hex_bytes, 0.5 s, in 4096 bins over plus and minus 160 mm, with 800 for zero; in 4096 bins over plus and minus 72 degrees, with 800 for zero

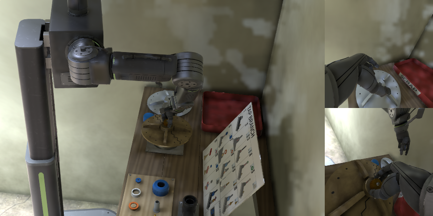R 89 1175 1511, 0 100 0, -35 0 94, 27, tips 13 16 105, 21 56 106, 5 57 105, -8 34 51, -18 34 46. L 67 1131 1747, 74 64 -20, -26 0 -97, 42, tips 13 -2 105, 13 -77 105, 5 -36 62, -8 -34 55, -18 -33 50. Base. Camera 1279, 3 59 81, 100 -6 0

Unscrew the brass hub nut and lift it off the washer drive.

7F47FD8058057F7EA0A1B7EE8028007F37DD80180D7F880E8018008418087F2830800800800800800800794800800800800800800800800800800800800800800800800800800
